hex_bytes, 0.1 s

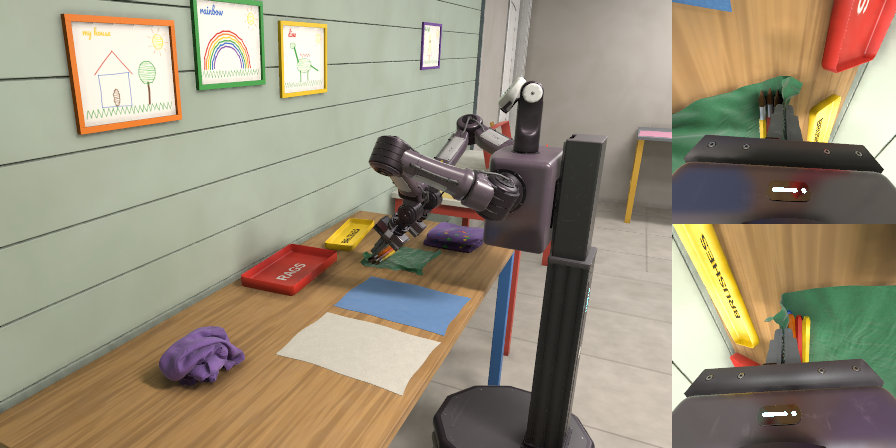R 211 658 1872, -57 78 24, 68 62 -40, 2. L 138 656 1743, -48 78 39, -67 -62 40, 2. Base. Camera 1486, 0 31 95, 100 0 0

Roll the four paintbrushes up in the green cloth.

7FE8238028457F87EDFFF8027DF8017C080A807F4D800800800
